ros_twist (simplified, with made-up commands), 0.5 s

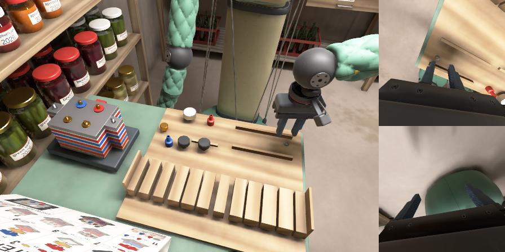R 267 -297 199, -36 34 -87, -87 -46 18, 110. L 588 238 910, 0 0 -100, 36 -93 0, 32. Base. Camera 1115 159 1441, -62 -25 -74, -37 93 -1

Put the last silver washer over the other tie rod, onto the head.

right_twist: {linear: {x: 0.000, y: 0.000, z: -0.001}, angular: {x: 0.00, y: 0.00, z: 0.00}}
right_gripper: {position: 0.110}
left_twist: {linear: {x: -0.007, y: 0.020, z: -0.026}, angular: {x: 0.00, y: -0.02, z: -0.05}}
left_gripper: {position: 0.032}
cmd_vel: {linear: {x: 0.000, y: 0.000}, angular: {z: 0.002}}
